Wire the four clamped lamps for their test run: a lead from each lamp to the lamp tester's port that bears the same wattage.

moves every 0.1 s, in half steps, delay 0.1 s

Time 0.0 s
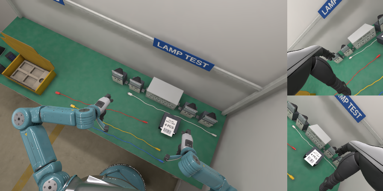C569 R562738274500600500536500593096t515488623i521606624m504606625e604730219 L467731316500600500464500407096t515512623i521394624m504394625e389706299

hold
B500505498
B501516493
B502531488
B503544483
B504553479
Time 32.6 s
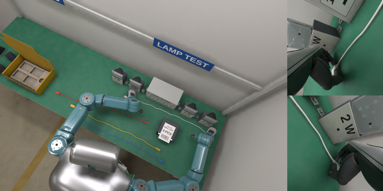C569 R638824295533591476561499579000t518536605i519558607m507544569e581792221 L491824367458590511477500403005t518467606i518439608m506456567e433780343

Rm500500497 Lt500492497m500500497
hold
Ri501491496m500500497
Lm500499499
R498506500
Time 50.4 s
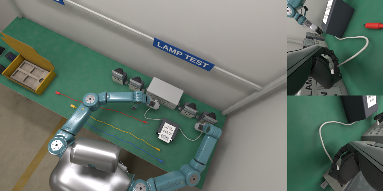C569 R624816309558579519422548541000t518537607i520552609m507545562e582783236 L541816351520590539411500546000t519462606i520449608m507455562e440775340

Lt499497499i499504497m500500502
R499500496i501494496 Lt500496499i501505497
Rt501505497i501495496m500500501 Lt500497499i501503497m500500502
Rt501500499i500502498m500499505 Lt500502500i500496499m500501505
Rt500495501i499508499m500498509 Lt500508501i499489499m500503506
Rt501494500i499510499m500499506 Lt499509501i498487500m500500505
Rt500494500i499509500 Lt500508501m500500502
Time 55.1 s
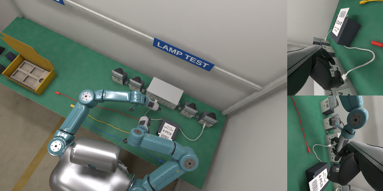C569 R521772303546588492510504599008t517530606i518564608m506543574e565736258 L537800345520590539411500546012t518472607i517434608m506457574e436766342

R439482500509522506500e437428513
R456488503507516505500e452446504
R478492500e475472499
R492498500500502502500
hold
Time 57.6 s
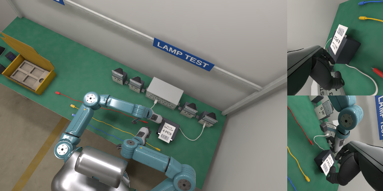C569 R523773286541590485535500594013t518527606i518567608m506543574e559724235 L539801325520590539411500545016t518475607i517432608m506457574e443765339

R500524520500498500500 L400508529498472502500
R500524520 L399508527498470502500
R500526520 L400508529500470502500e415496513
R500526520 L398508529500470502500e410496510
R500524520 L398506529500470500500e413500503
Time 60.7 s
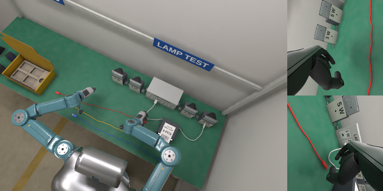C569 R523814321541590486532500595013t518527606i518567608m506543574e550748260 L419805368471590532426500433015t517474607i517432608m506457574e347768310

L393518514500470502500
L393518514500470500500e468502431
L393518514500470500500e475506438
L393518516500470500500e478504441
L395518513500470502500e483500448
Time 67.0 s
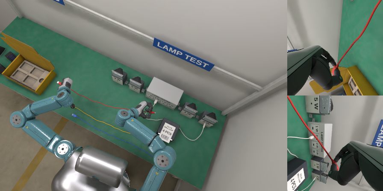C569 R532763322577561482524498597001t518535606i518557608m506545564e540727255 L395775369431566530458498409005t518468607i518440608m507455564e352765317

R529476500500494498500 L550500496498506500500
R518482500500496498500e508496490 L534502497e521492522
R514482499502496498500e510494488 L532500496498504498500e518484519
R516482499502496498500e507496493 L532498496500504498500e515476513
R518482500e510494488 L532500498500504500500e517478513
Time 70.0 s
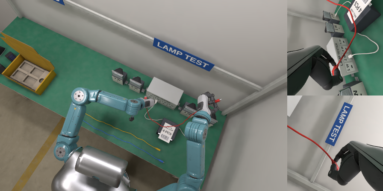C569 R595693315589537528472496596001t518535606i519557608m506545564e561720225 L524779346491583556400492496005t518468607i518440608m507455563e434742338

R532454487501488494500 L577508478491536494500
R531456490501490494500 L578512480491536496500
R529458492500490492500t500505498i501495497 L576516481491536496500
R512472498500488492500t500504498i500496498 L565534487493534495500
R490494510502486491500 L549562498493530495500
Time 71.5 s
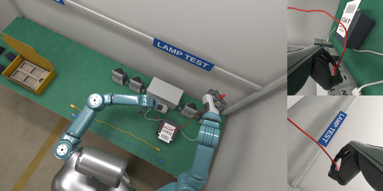C569 R596684317585527546453500588001t518535606i519557608m506545564e560719227 L551800342522588542411500546005t518468607i519440608m507455563e449763336

R498500500
hold
hold
hold
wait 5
L500516500
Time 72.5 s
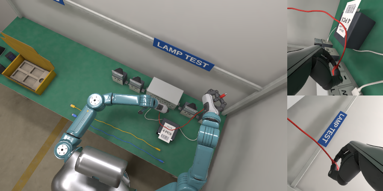C569 R596684317585527546453500588001t518535606i519557608m506545564e560719227 L551800342521588542411500546005t518468607i519440608m507455563e449763336

L500534502
L501552506
L504560509500502498500
L504554511
L507538515
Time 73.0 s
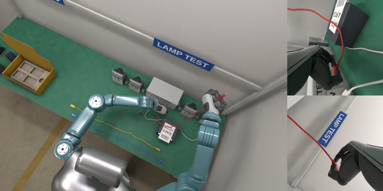C569 R596684317585527546453500588001t518535606i519557608m506545564e560719227 L552811343522588541411501546005t518468607i519440608m507455563e449768336

L507520513
L506508509
hold
hold
L500500500
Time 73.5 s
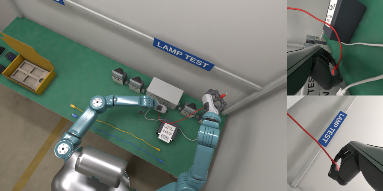C569 R596684317585527546453500588001t518535606i519557608m506545564e560719227 L553815345522588541411501546005t518468607i519440608m507455563e450772335

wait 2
L501500504502500498500
L503500505
L503502505
L503500504
L503500505
hold
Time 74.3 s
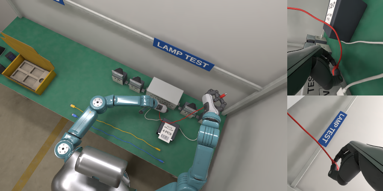C569 R596684317585527546453500588001t518535606i519557608m506545564e560719227 L553815346523588542411501546005t518468607i519440608m507455563e451772335

L501500506i500504498m500500501
L501500506
L502500508t500496498
L502502508t500495498i501505498
Lt500494497i501506497m500500499
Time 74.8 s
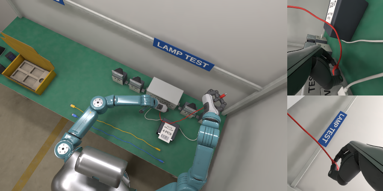C569 R596684317585527546453500588001t518535606i519557608m506545564e560719226 L554815347523588542411501546005t519468607i518440608m507455564e451772335

Li501507496
Lt500493497i501508496
R500500500 Lt500492497i502509496
hold
hold
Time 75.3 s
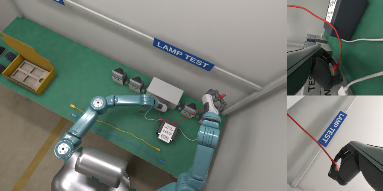C569 R596684317585527546453500588001t518535606i519557608m506545564e560719226 L554815348523588542411501546005t519468606i518440608m507455563e452773335

Lt500492496
hold
hold
hold
L499500504t501486493i502513492m500500501
L501500504503500505500t501480489i503519488
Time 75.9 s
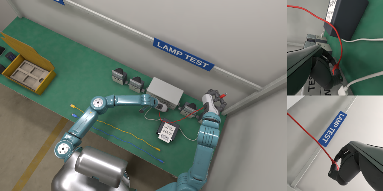C569 R596684317585527546453500588001t518535606i519557608m506545564e560719226 L554815348523588542411501546005t519468606i519440608m507455563e451773335

L501500506506500509500i503519487
L501500506502500502500t501479488i502520487m500500499
L500500510496500491500
L498500513491500486500e480510512
L501500514493498485500
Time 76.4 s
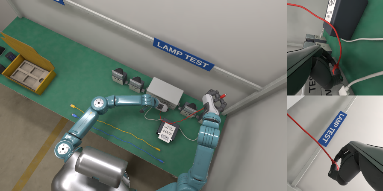C569 R596684317585527546453500588001t518535606i519557608m506545564e560719226 L554815348525588542412502547005t519467607i518440608m507455563e451773335

L501500514499498496500
L503500514504500507500
L502500508504500509500
hold
hold
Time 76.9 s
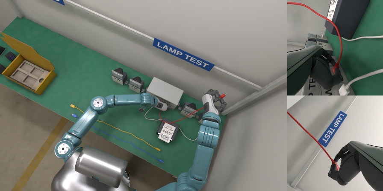C569 R596684317585527546453500588001t518535606i519557608m506545564e560719227 L555815349524588541412502547005t519467607i518440608m507455563e452772335

hold
hold
hold
hold
L501500504t500483491i503517490
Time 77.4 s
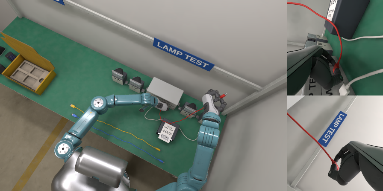C569 R596684317585527546453500588001t518535606i519557608m506545564e560719227 L555815349524588541412502547005t519467607i518440608m507455563e452772335

L500500500500500500500t500493497i501507497
Lt500501500i499500500
Li499499500
L499502496t500502500i500498500
L494502491498500502500t500503500i500497500
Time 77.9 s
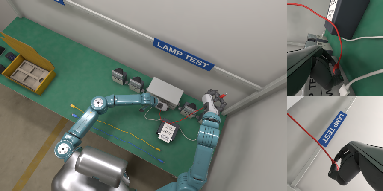C569 R596684317585527546453500588001t518535606i519557608m506545564e560719227 L555815349524588542412502547007t520468607i518439608m507455563e452772335

L490504480497500505500
L487504476495500507500
L490504480t499500500i500499500m500501502
L494502489496498503500m500501506
hold
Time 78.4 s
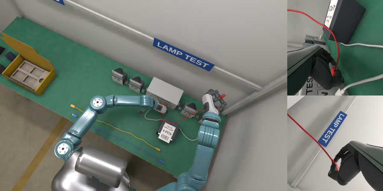C569 R596684317585527546453500588001t518535606i519557608m506545564e560719227 L552816344521590539412500547010t519471607i518436609m507456564e451772335

L500500498t499499499i500500499m500500506
Lt499499500m500500506
hold
Lm500500503
Lt499495500i500505500m500500502
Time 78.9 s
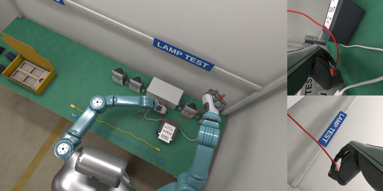C569 R596684317585527546453500588001t518535606i519557608m506545564e560719227 L552816344520590539411500546009t518470607i518436608m507457573e451772335

L500498500t500495500
Li500505500
L502498500i500505500
Lt500499500i501505500
Lt500499500i501505500
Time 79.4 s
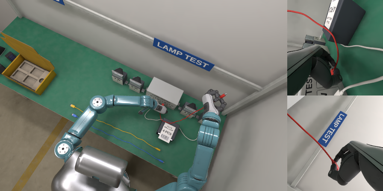C569 R596684317585527546453500588001t518535606i519557608m506545564e560719227 L552816344520590539411500546000t518465607i518443608m507457574e451772335

Lt500498500i501505500
L501502504t500497500i501505500
L502502508t500497500i500505499
L502502510t500501499i501505498
L500502512t499497498i500503498
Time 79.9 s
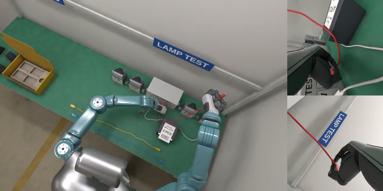C569 R596684317585527546453500588001t518535606i519557608m506545564e560719226 L552816344520590539411500546000t518463607i519448608m507457574e451772335

L501502514t500491495i501508495m500500497
L503500516t501486493i502511492
L504500518t501485492i502513491m500500497
L504502520t500487493i500511493m500500497
L502502520t500490495i501510494m500500497
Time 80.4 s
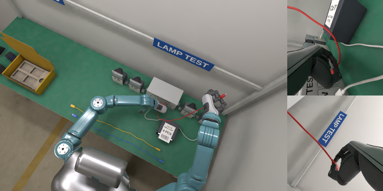C569 R596684317585527546453500588001t518535606i519557608m506545564e560719226 L553816345521590538411500546000t519462605i520450607m507457572e452772335

L500500522t500489495m500500497
Lt500488494i502511493m500500497
Lm500500497
Lt500487493i502512492m500500497
hold
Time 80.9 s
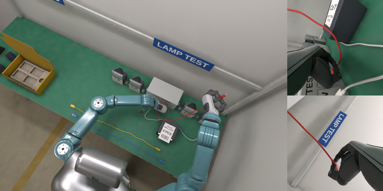C569 R596684317585527546453500588001t518535606i519557608m506545564e560719226 L553816345521590538412500547000t519462605i520449607m507456566e452772334

Lm500499498
L500500522
hold
Lm500499498
Lt501484491i503515490m500500499
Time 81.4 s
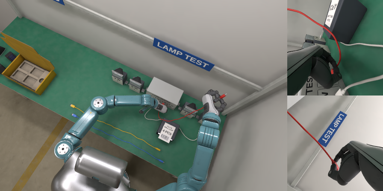C569 R596684317585527546453500588001t518535606i519557608m506545564e560719226 L553816345521590538412500547000t519462605i520449607m507455564e452772334

L503502524
Lm500500501
L503502526t501483490i503516489
hold
L504500528t501482490
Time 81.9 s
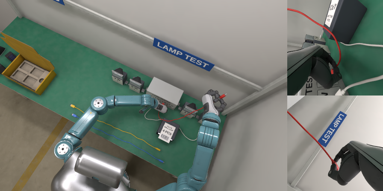C569 R596684317585526546453500588001t518535606i519557608m506545564e560719227 L553816345521590538412500547000t519462605i520450606m507455564e452773334

Lt501482489i503517488
hold
Lt501481489
Lt501480488i504518487
hold
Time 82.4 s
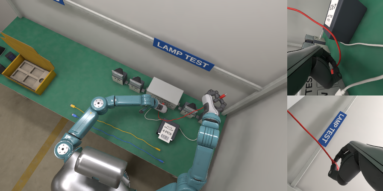C569 R596684317585526546453500588001t518535606i519557608m506545564e560719227 L553816345521590538412500547000t520462604i520450606m507455564e452773334

Lt501481489i503517488m500500499
L502500522t501484492i503514491
L503500514t500488495i502511494
L501500506t499491496i501509495
L500500498t499492497i501507496
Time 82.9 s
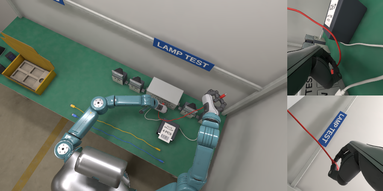C569 R596684317585527546453500588001t518535606i519557608m506545564e560719227 L553816345521590539411500546000t519462605i520450607m507455563e452772335

L499500496t499493497i501507496
L499500494t499495498i500505497
L499500494t498497499i499503498
Lt499497499m500500501
Li500504498
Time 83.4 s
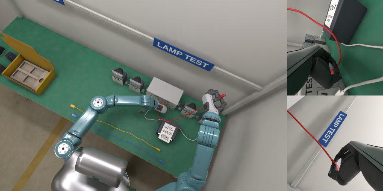C569 R596684318585527546453500588001t518535606i519557608m506545564e560719227 L553816345520590539411500546000t518462606i519449608m507455563e452772335

hold
Lm500501501
Lm500501502
hold
hold
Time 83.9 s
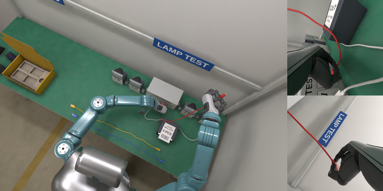C569 R596684317585527546453500588001t518535606i519557608m506545564e560719227 L553816345520590539411500546000t518463607i519449608m507456565e452772335

Lt500497498i501503498m500500501
Lt499502500i499496499m500500504
Lt499507500i499488500
Lt499509501i498487499
Lt500508501i499490500m499500502
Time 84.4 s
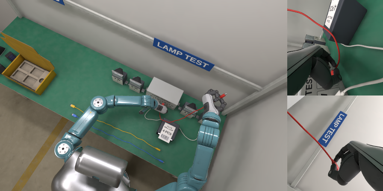C569 R596684317585527546453500588001t518535606i519557608m506545564e560719226 L553816344520590539411500546006t517468607i518439608m507456569e452772335

Lt500504500m499500505
hold
Lt500500499
hold
hold
L500496498
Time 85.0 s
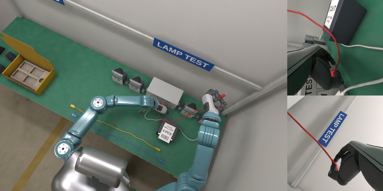C569 R596684317585527546453500588001t518535606i519557608m506545564e560719227 L553816344520590539411500546012t518472606i518434608m506456574e451772335

L499486496e500484500
L496470493
L491454487
L488446482
L486444480
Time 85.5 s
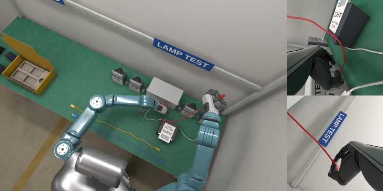C569 R596684317585527546453500588001t518535606i519557608m506545564e560719226 L552809342520590539411500546012t518472606i518434608m506456574e451768335

L486456480
L489470486
L494484493
L499492496
hold
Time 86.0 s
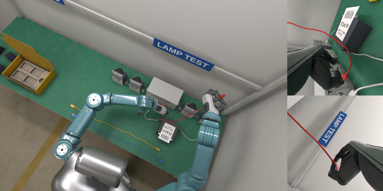C569 R596684317585527546453500588001t518535606i519557608m506545564e560719226 L549800338520590539411500546012t517472606i518434608m506456574e448763337

hold
hold
L487494495500494500500
L473486487500486500500
L455478481500476500500e466466513
Rt501504499 L446472474500470502500e462460512
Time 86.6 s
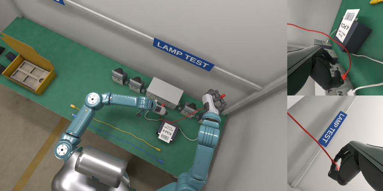C569 R596684317585527546453500588001t518535606i519557608m506545564e560719226 L545798337518590540408500540012t517472606i518434608m506456574e444759338

L437468470500466500500e459460510
L434466467500464500500e464458505
L432464467498462500500
L432466467498462502500
L432466469498464502500
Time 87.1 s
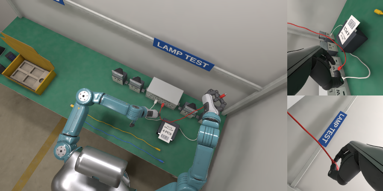C569 R596684317585527546453500588001t518535607i519557608m506545564e560719226 L528789329504590544400500509012t517472606i518434608m506456574e435749340

L432466469500464500500
L432464469500462500500
L434466467498462502500e491454486
L434466467498462502500e490450482
L432464467498462502500
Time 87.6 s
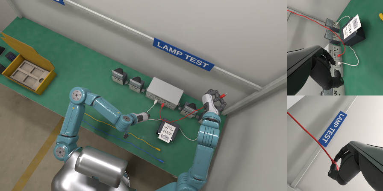C569 R596684317585527546453500588001t518535607i519557608m506545564e560719226 L509780320490590543403501476012t517472606i518434608m506456574e431738337

L432466469498462502500
L434466468500464502500
L439468470500466500500e485444468
L445472472498470500500e481442465
L457478480498476502500
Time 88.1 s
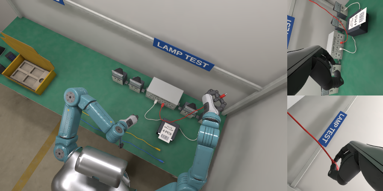C569 R596684317585527546453500588001t518535607i519557608m506545564e560719227 L491772312477590537416501446012t517472606i518434608m506456574e427725330

L469484486498484502500
L484492493500490502500
L495496497500496500500
hold
hold
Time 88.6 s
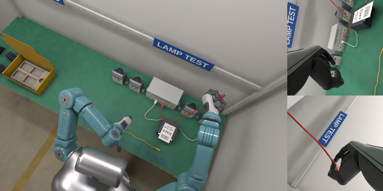C569 R596684317585527546453500588001t518535607i519557608m506545564e560719227 L486769309473590534422500438012t517472606i518434608m506456574e426722328

hold
B500500504
B500500514
B500500529
B500499544
B501499556
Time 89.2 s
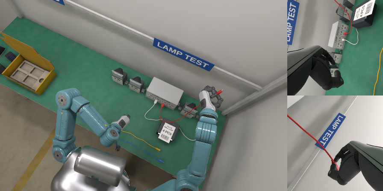C569 R591684324583527549449500586001t518535607i519557608m506545564e559719232 L481769311471590533425500434012t517472606i518434608m506456574e421722327

B501499564
B500499568
B500499569
B500499566
B500499560
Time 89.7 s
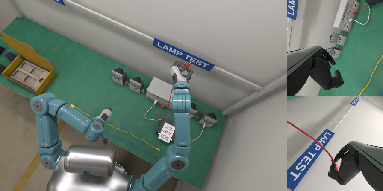C569 R554684360567527569428500569001t518535607i519557608m506545564e546719265 L452769319464590524445500417012t517472606i518434608m506456574e387722317

B501499550
B501499537
B500500522
hold
hold
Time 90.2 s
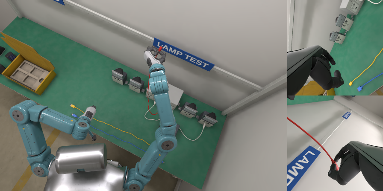C569 R531684376556527578419500558001t518535607i519557608m506545564e539719278 L436769320461590519457500410012t517472606i518434608m506456574e374722310

hold
hold
hold
hold
hold
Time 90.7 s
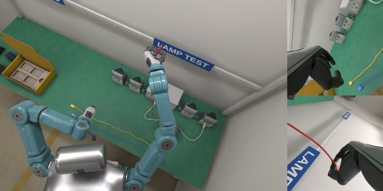C569 R531684375556527578419500558001t518535607i519557608m506545564e539719278 L436769319461590519457500410012t517472606i518434608m506456574e374722310

hold
hold
hold
R488516500496500503500
R476536503491498506500
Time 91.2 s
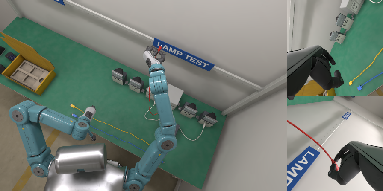C569 R531684375556527578419500558001t518535607i519557608m506545564e539720278 L436769319461590519457500410012t517472606i518434608m506456574e374722310

R462556506487496507500
R452570506484496509500
R444580505480496512500
R442584506478496513500t500505497i501495497
R440584506478496513500t500506497i501494497e499516515
